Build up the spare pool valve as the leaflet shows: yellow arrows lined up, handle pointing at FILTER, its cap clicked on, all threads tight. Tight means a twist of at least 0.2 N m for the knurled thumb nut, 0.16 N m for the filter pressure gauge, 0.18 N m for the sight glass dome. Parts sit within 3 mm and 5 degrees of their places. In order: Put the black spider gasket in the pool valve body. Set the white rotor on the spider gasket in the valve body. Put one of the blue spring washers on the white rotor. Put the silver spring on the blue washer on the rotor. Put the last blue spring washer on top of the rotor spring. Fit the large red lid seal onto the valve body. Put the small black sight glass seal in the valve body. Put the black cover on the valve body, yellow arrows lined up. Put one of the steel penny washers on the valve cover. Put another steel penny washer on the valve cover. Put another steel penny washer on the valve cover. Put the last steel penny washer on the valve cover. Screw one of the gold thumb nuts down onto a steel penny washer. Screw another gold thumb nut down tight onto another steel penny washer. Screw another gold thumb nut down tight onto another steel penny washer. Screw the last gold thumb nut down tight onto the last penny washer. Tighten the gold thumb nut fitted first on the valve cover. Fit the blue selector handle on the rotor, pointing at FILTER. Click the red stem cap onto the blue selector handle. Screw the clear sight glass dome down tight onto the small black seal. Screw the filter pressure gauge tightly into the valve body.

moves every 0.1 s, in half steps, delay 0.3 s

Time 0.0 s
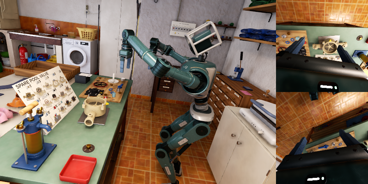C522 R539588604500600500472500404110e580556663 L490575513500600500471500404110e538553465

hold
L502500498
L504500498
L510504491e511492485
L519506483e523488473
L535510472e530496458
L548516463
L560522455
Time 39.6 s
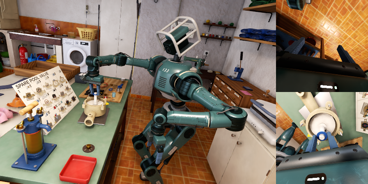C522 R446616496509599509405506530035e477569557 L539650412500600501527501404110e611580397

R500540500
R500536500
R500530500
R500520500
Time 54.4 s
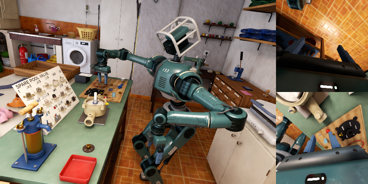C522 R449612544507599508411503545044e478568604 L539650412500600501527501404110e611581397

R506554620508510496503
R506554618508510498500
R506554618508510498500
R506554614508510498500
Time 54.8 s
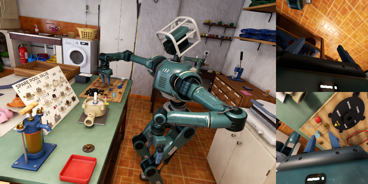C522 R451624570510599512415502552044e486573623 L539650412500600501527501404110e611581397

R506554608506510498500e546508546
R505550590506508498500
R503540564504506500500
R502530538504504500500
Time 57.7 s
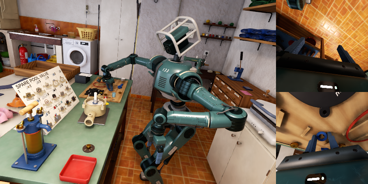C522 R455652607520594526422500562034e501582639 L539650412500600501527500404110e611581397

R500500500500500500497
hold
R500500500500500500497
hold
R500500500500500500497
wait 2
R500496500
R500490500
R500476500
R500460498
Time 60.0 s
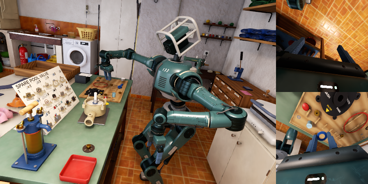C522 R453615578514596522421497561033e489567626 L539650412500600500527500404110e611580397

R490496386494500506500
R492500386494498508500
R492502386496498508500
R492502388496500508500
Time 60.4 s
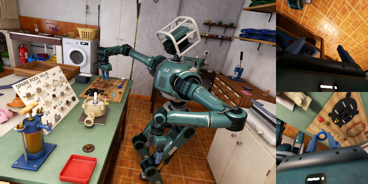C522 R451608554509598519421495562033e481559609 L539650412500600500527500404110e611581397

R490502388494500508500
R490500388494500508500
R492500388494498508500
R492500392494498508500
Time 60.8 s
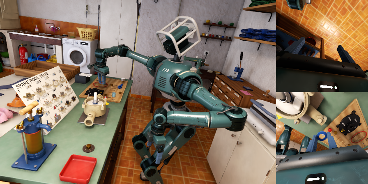C522 R449608530504599517421492561033e476558590 L539650412500600500527500404110e611581397

R493500408494498508500
R494500430496500506500
R496500458498500504500
R497500478
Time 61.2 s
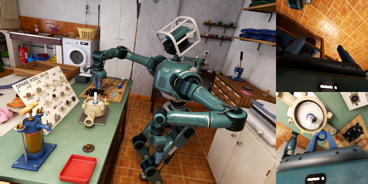C522 R447608507498599513421490561033e476558569 L539650412500600500527500404110e611581397

R498500492
hold
hold
R500502500
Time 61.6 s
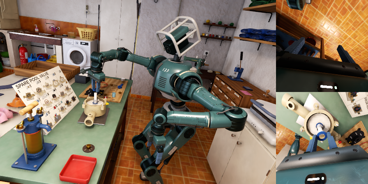C522 R446609496496599512422489561033e478559558 L539650412500600500527500404110e611581397

R500504502500500502500
R500508502
R500512502
R502514500
R500514500
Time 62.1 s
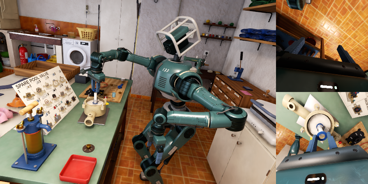C522 R446609496495599512422488561033e478559558 L539650412500600501527501404110e611581397

R500522500
R500532502
R500538502
R500540500
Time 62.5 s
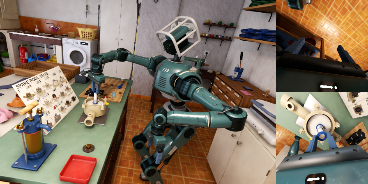C522 R446611496494599512422488561033e478560559 L539650412500600501527501404110e611581397

R500540500
R500534500
R500522500
R500512500
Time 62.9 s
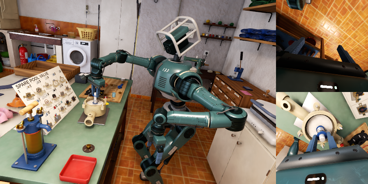C522 R446619496494599512422488561033e477564559 L539650412500600501527501404110e611581397

hold
hold
hold
R500500500500500500512
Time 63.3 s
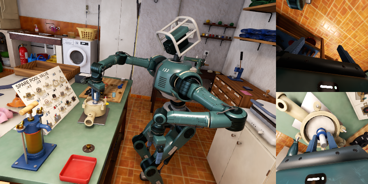C522 R446624496494599512422488561033e476567559 L539650412500600501527500404110e611581397

hold
hold
hold
R500498500
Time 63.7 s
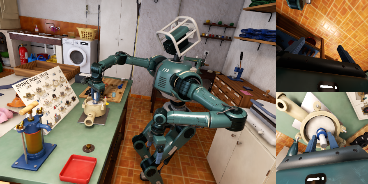C522 R446624496494599512422488561042e476567559 L539650412500600501527500404110e611581397

R500494500
R500482500
R500464500
R500446500
R500432498e510460495
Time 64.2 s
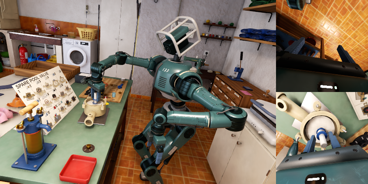C522 R446624496494599512422488561045e476566559 L539650412500600501527500404110e611581397

R500432498
R500440500
R500458500
R500474500
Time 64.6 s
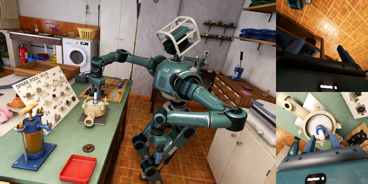C522 R446614496494599512422488561045e477561559 L539650412500600501527500404110e611580397

R500488500
hold
hold
hold
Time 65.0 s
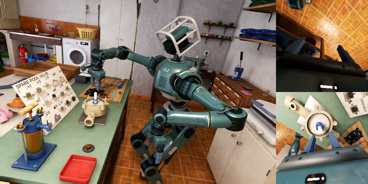C522 R446604496494599512422488561045e479556558 L539650412500600501527500404110e611580397

B501498504
B504491516
B509482531
B514476543
B516474547
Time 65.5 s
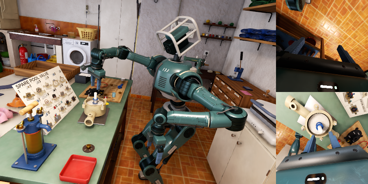C522 R446603496494599512421488561045e479556558 L539650412500600501527501404110e611580398

B514476543
B509483531
B504491515
hold
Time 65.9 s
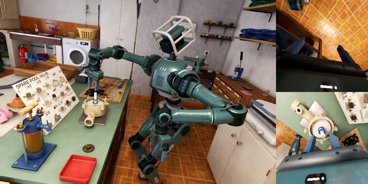C522 R443603488493599511415488552045e469556554 L545650416500600500538500408110e618580409

hold
hold
hold
hold
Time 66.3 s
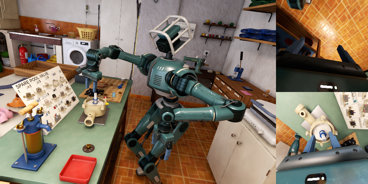C522 R442603485493599511412488547045e464556551 L547650418500600500543500410110e621580415

R498500506
R497500514
R494500536
R489500561498502498497
R482500587
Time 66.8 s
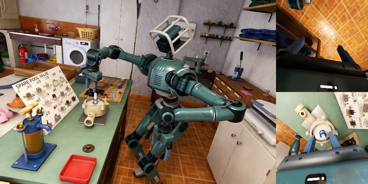C522 R442603485493599511412488547045e464556552 L547650418500600501543501410110e621580415

R479500603498504498500
R480500611498504498500
R480500615498504498497
R478500613498502496500
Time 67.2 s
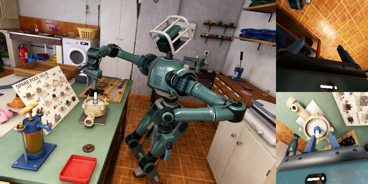C522 R439604497493599510413489548042e459555565 L547650418500600501543501410110e621580415

R478498613498502496496
R478498615
R478500615498504498500
R478500613e525510595
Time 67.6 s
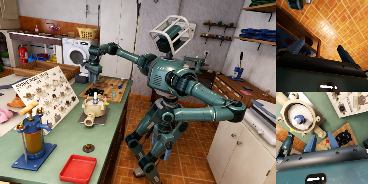C522 R435604521494599508414491550039e456556589 L547650418500600501543501410110e621580415

R478500613500504498497e531510591
R478500613500502498500
R476504615498504498497
R478512611
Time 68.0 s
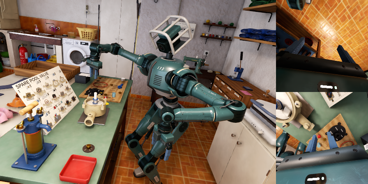C522 R431604545495600506415493552035e460559611 L547650418500600501543501410110e621580415

R478524613498504498497
R478538613
R476548613498502498500
R476554613498502498500
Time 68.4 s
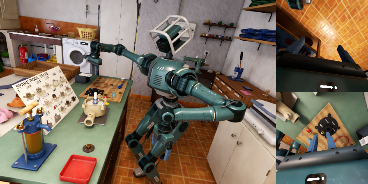C522 R426605569496600504416494554029e468564629 L547650418500600501543501410110e621580415

R478556613498504498496
R478554613
R478554615500504500500
R478554613498504500500
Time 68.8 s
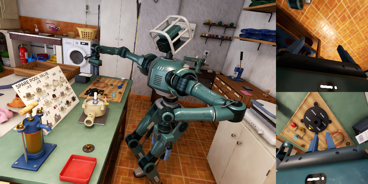C522 R422614593498600503417497555026e478571641 L547650418500600501543501410110e621580415

R478554611498504498496
R478556609
R481554597500502500500
R486546575500502500500
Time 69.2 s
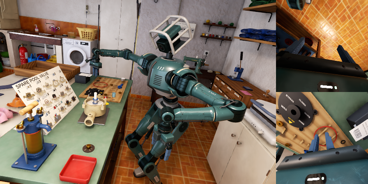C522 R418626617499600501418499558022e486575648 L547650418500600501543501410110e621580415

R490536549
R495522522
R498512506
hold
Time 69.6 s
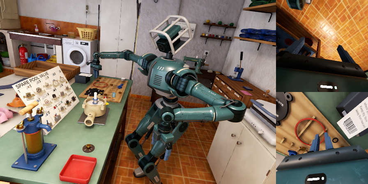C522 R414637638500600500419500559018e488577649 L547650418500600501543501410110e621580415

hold
hold
R500506500498500500500
R500514498
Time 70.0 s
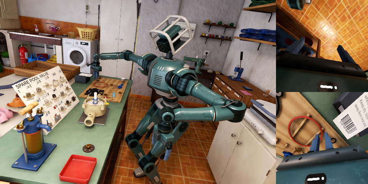C522 R414640641500600500419500559018e488577649 L547650418500600501543501410110e621580415

R502526498
R502534496
R502538498
R500532498498500502500
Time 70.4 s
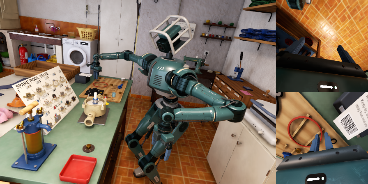C522 R414641640500600499419500559018e488577649 L547650418500600501543501410110e621580415

R500522500
R500514500
hold
hold
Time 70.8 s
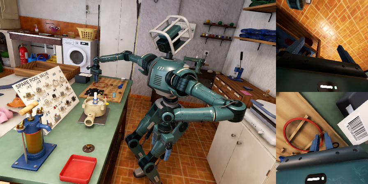C522 R414649640500600499419500559018e487578649 L547650418500600501543500410110e621580415

hold
R500500500500500500482
hold
hold
hold
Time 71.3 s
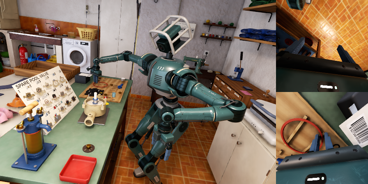C522 R414650640499600499419500559018e487578648 L547650418500600501543501410110e621580415

hold
hold
hold
hold
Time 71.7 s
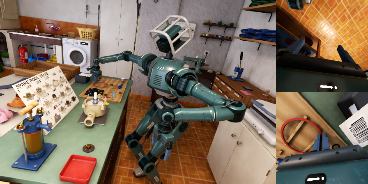C522 R414650640499600499419500559006e487578648 L547650418500600501543501410110e621580415

R500496500
R500490500
R500474500
R500456498
R502438494
R501426484
R504422460502498500500
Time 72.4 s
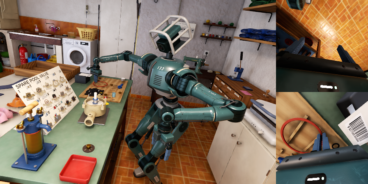C522 R414648640499600499419500559006e487578649 L547650418500600501543500410110e621580415

R507420434502496498500
R511420409500494498500
R515420393500492498500
R516422387500492500500
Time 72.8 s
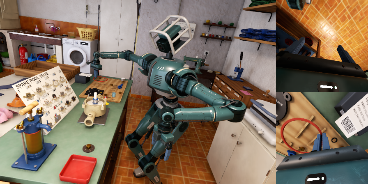C522 R414633636499600499419500559006e489577650 L547650418500600500543500410110e621580415

R514428385498492500500
R514442385498492498500e458476462
R516462385500492498500e458476460
R516478385500494500500e458480456
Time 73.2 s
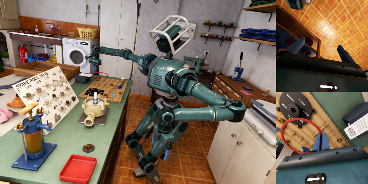C522 R417616615499600500416500555006e484574646 L547650418500600500543500410110e621580415

R516492387500494498500e457486452
R516498387500492498500e457484446
R516502385498492500500
R516500385498492500500
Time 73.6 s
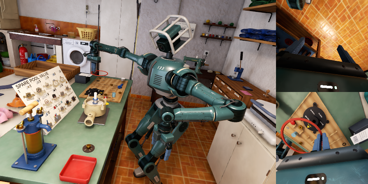C522 R420607591500600500413500550006e475570638 L547650418500600500543500410110e621580415

R516500387498492500500
R514500385500492500500
R514500387500494500500
R514502387500492500500
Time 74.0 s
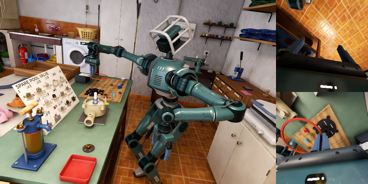C522 R423607567500600500411500545006e466567626 L547650418500600500543500410110e621580415

R516502387498492500500e476486413
R514500387498492500500
R514498387498494500500
R516500387500494500500
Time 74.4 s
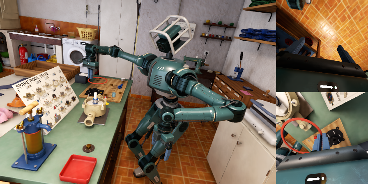C522 R425607542501600500408501540006e458565609 L547650418500600500543500410110e621580415

R515500393500492502500
R511500407
R508500427498496500500
R506504454498496500500
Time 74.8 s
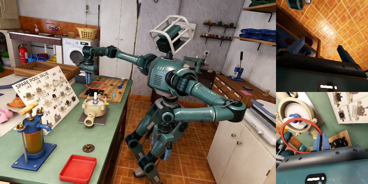C522 R428607518501600500407501536006e454563588 L547650418500600500543500410110e621580415

R503512478
R502528494
R500540500
R500546500
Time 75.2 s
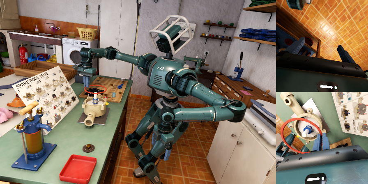C522 R430608502501600499405501532006e455563572 L547650418500600501543500410110e621580415

R500542500
R500530500
R500518502
hold
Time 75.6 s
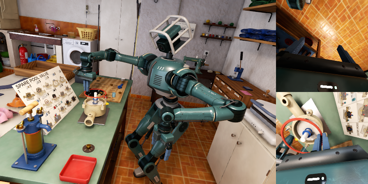C522 R430615501500600499405501532006e455566572 L547650418500600501543500410110e621580415

hold
hold
R500502500
R500504498502500504500
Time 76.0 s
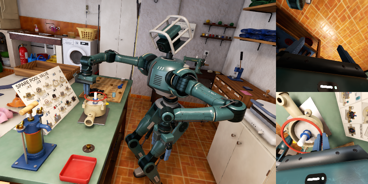C522 R430619502500600499405501532006e454568573 L547650418500600501543501410110e621580415

R502510498502500508500
R504512498503500510500
R502514500503500510500
R502516500
R502518500500500504500
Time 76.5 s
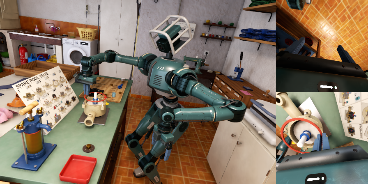C522 R430620501498600500405498532006e454568573 L547650418500600501543501410110e621580415

R500520500
R500514500
hold
R496502500
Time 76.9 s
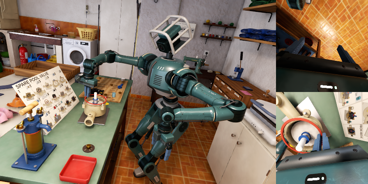C522 R431624501493600501405492532006e454569573 L547650418500600501543501410110e621580415

R494500502
hold
R498500500
R498504500500500498500
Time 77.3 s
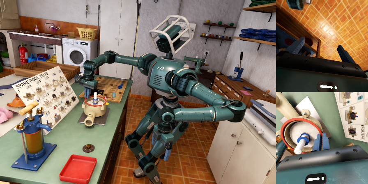C522 R430625501492600501405492532006e454570573 L547650418500600501543501410110e621580415

R498506500498500494500
R498506500
R498504500498500496500
hold
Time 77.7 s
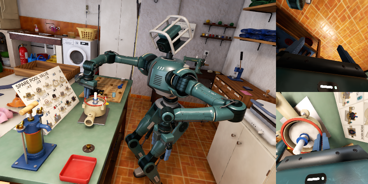C522 R430626501493600501405493532006e454570573 L547650418500600501543501410110e621580415

R498502500500500500500
hold
hold
R498500500500500502510
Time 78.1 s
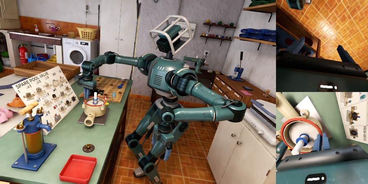C522 R430627501496600500405497531006e454572573 L547650418500600501543501410110e621580415

hold
hold
hold
hold
hold
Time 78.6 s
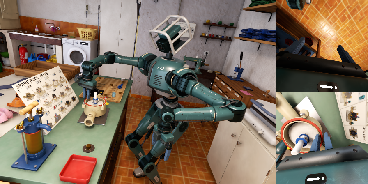C522 R430627501496600500405496532016e454571573 L547650418500600501543500410110e621580415

R500494500
R500486500
R500472502
R498462504
R497466518500502498500
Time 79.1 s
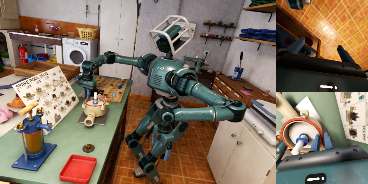C522 R430626501495600500405496531016e454571573 L547650418500600501543500410110e621580415

R496480538500506498503
R493490568500510500500
R491496593500512500504
R490500611500514498500e503496604
